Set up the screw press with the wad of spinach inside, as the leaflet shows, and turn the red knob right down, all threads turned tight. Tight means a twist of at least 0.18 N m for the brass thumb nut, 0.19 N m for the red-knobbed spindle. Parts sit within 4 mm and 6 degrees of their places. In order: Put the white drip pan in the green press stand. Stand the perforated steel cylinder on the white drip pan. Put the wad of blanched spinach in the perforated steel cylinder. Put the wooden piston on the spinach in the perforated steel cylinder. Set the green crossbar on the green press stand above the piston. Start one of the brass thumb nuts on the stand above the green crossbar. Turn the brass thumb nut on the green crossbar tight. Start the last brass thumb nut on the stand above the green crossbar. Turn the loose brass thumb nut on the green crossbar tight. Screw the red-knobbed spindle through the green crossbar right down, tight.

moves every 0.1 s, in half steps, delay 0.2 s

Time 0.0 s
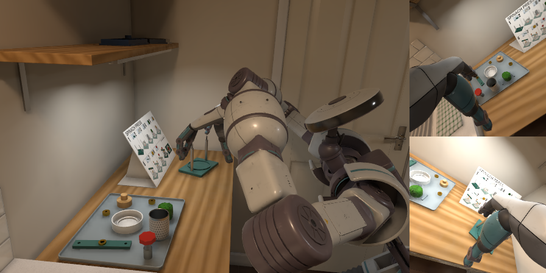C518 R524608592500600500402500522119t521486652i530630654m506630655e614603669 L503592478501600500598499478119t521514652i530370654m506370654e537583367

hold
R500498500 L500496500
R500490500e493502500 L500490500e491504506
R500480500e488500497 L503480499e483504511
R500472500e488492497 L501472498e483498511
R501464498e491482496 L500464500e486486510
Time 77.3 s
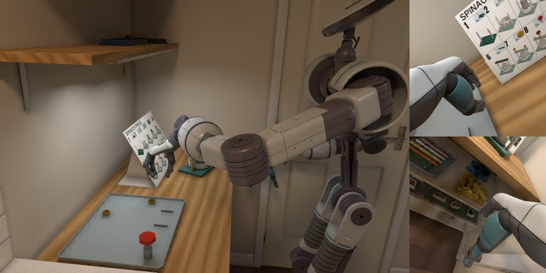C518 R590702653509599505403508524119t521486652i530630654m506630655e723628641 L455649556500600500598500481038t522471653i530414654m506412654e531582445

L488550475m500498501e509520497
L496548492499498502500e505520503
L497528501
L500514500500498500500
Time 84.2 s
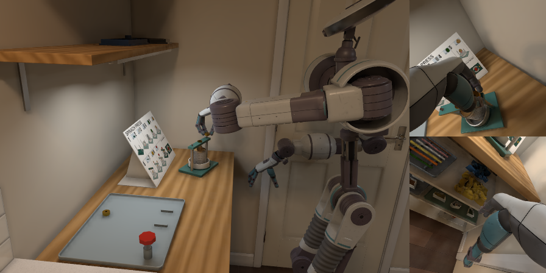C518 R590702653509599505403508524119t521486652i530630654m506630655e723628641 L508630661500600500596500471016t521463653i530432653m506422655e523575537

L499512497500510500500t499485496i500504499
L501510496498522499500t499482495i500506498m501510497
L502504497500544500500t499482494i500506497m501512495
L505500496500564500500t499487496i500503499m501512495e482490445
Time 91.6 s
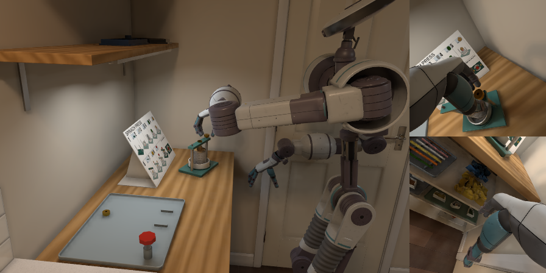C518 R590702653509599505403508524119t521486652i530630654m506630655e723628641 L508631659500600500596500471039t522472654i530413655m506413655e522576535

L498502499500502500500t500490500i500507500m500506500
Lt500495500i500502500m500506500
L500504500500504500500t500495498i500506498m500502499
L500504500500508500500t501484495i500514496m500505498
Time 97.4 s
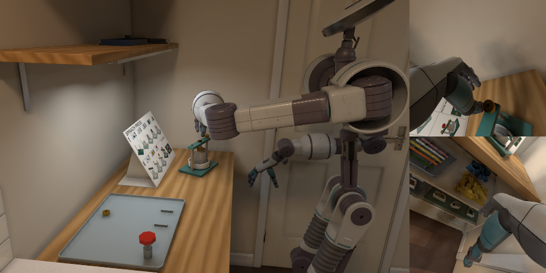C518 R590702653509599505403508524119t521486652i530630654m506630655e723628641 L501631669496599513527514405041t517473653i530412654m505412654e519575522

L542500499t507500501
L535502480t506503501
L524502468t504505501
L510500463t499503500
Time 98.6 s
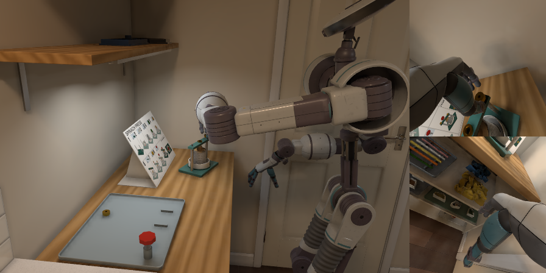C518 R590702653509599505403508524119t521486652i530630654m506630655e723628641 L507631660496599513528514405042t519475653i530412654m505412654e517576513

Lt503497500
L492500502
L478500504t502497500
L469500513
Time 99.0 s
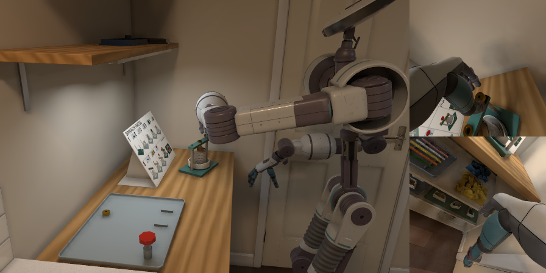C518 R590702653509599505403508524119t521486652i530630654m506630655e723628641 L506631660496599513528514405042t521474653i530412654m505412654e517576513

L470500523t500495499
L481500533t500493499
L491500539
L507500541t503492499
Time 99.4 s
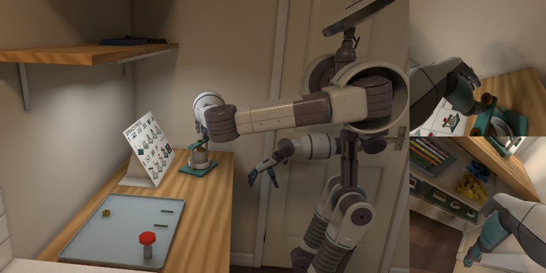C518 R590702653509599505403508524119t521486652i530630654m506630655e723628641 L501631664496599513528514405043t519476653i530412654m505412654e518575517

L520498538
L534498525t505496500e503498521
L542500506t505500501e501498503
L537500488t501503501
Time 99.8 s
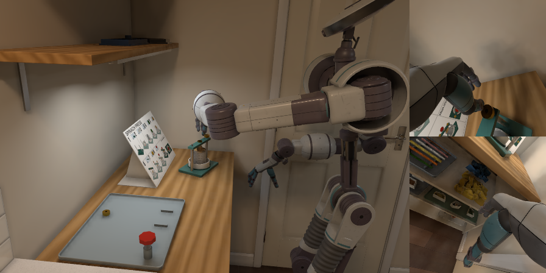C518 R590702653510599505403508524119t521486652i530630654m506630655e723628641 L504631671496599513527514405036t522468652i530412654m505412654e519575524

L527500475t499505500
L515502467t498504500
L506502463
L491502463t496507501
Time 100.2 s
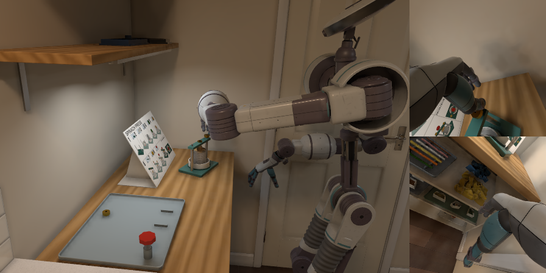C518 R590702653509599505403508524119t521486652i530630654m506630655e723628641 L510631667496599514528514405035t524467652i530412654m505412654e518576520

L479502467t496507501
L467502478t494505500
L460500492
L464500510t497500500e498488513
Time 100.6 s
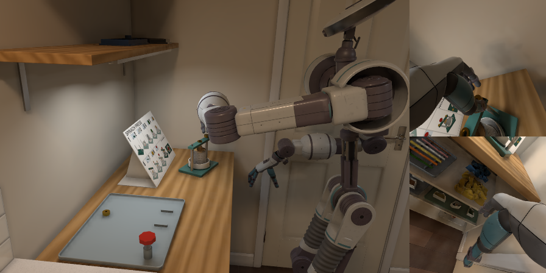C518 R590702653509599505403508524119t521486652i530630654m506630655e723628641 L507631660496599513528514405043t521475654i530412654m505412654e518576513

L472500524t499498500
L483500532t501497500
L493500536t503496500
L506500538t504495500
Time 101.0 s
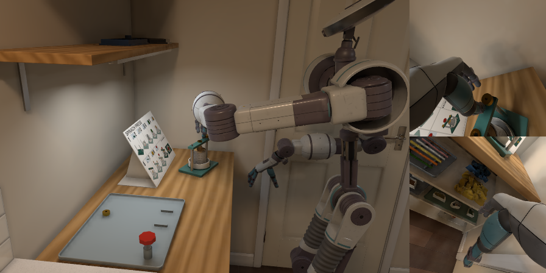C518 R590702653509599505403508524119t521486652i530630654m506630655e723628641 L501631664496599513528514405044t517476653i530412654m505412654e518575518

L520500535t505495500
L534500525t506496500
L543500507t507499500
L539500488t506502500e496500485
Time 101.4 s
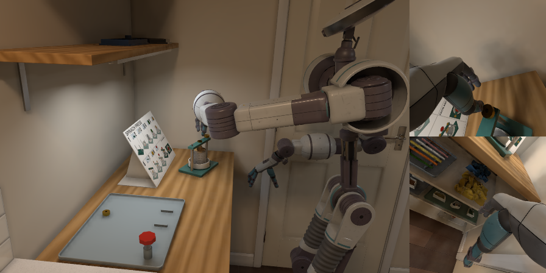C518 R590702653510599505403508524119t521486652i530630654m506630655e723628641 L503631671496599513527514405037t519469653i530412654m505412654e519575524

L529500474
L515500467t499503500
L506502463t497504501
L493500464t496504501
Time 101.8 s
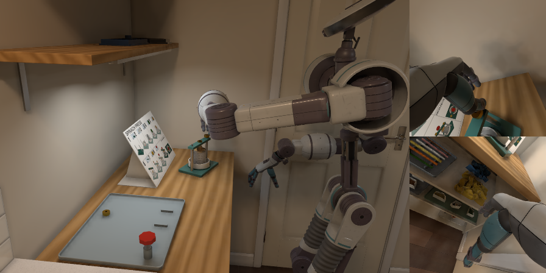C518 R590702653509599505403508524119t521486652i530630654m506630655e723628641 L510631667496599513528514405037t525469653i530412654m505412654e518576520

L480500469
L468500479t495503500
L461502493t494501499
L463500509
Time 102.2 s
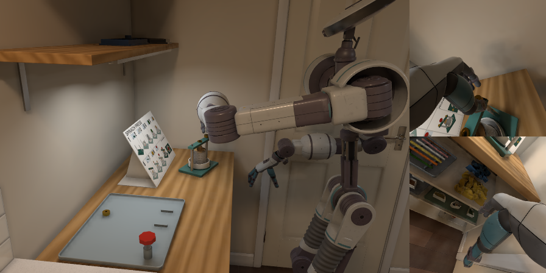C518 R590702653509599505403508524119t521486652i530630654m506630655e723628641 L507631661496599513528514405043t524475654i530412654m505412654e517576514

L470500523t497497499
L483500532t499497500e504490534
L493500536t500496500
L504498537t502496500
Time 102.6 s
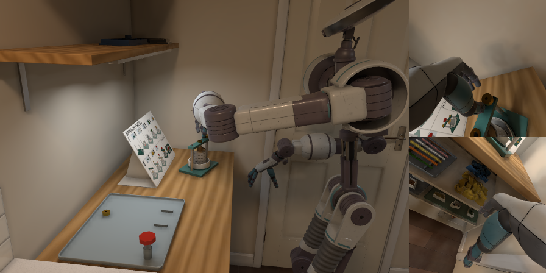C518 R590702653509599505403508524119t521486652i530630654m506630655e723628641 L501631664497599513528514405043t517475653i530412654m505412654e518575518

L520502535t504496500
L532502524t505498500
L540500508t506499501
L539502488t506501501
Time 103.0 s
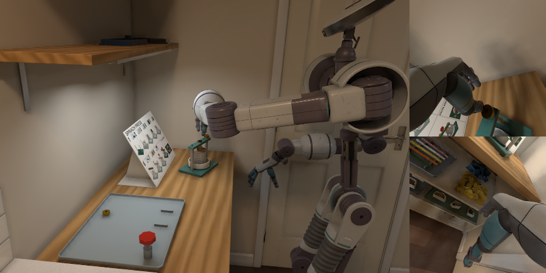C518 R590702653510599505403508524119t521486652i530630654m506630655e723628641 L503631671496599513527514405037t517469652i530412654m505412654e519575524

L532502473t505503501
L516500465t502504501e492500466
L504500462e491496463
L490502464t498505500e493496464
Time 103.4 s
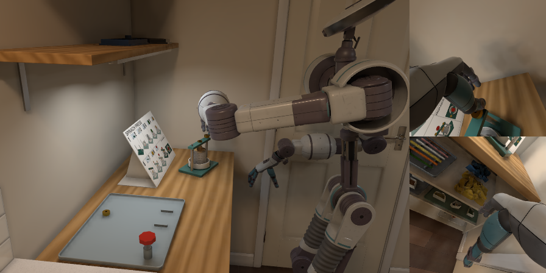C518 R590702653509599505403508524119t521486652i530630654m506630655e723628641 L510631667496599513528514405036t525469653i530412654m505412654e518576520

L480500469t497504500
L478500478t495503500
L486500488t494501500
hold
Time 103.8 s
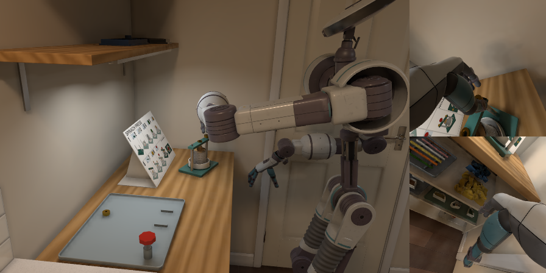C518 R590702653509599505403508524119t521486652i530630654m506630655e723628641 L507631661496599513528514405043t524475654i530412654m505412654e517575513

Lt499498499
hold
L492500502
L475500505t501498500
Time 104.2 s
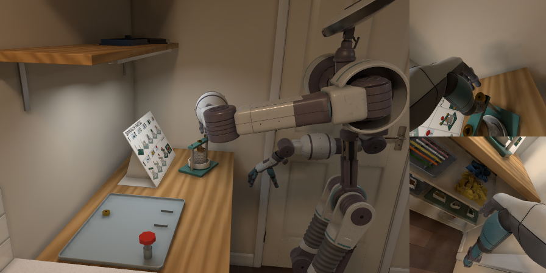C518 R590702653509599505403508524119t521486652i530630654m506630655e723628641 L507631660496599513528514405042t520474653i530412654m505412654e517575513

L468498512t501497500
L471500522t500495500
L481500533
L492500540t501493499
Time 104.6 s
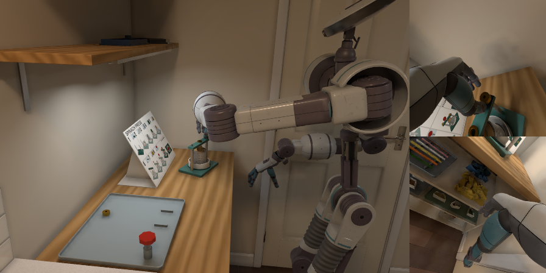C518 R590702653509599505403508524119t521486652i530630654m506630655e723628641 L502631662496599513528514405044t521477654i530412654m505412654e517574516

L507500541t503493499
L522500536t504493499
L534500525t504496500e504498519
L540500508t504499501
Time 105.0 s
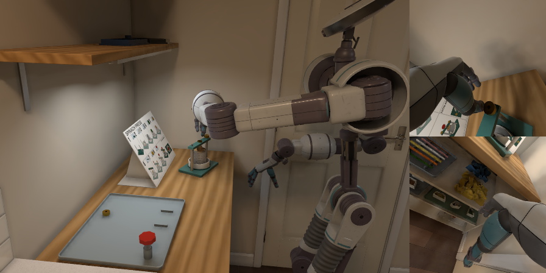C518 R590702653510599505403508524119t521486652i530630654m506630655e723628641 L502631670496599513527514405037t519469652i530412654m505412654e519575523

L537500488t500503501
L528502476t499504500
L515500467
L506500463t498506500
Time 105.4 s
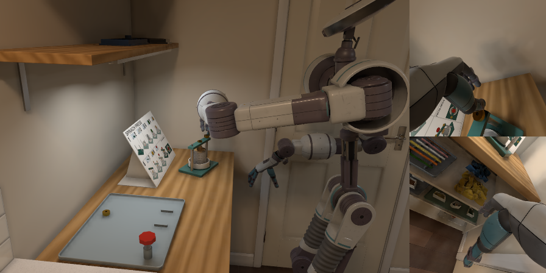C518 R590702653509599505403508524119t521486652i530630654m506630655e723628641 L509631669496599513528514405035t523467653i530412654m505412654e518575522

L491500463t497508501
L477502466t495510501
L475502473t494507501
hold
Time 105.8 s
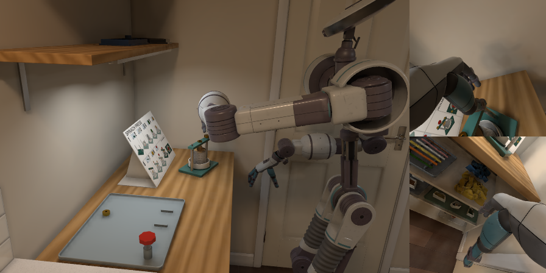C518 R590702653509599505403508524119t521486652i530630654m506630655e723628641 L509631662496599513528514405042t524474653i530412654m505412654e517576515

Lt499499500
Lt501496500
Lt502496500
hold
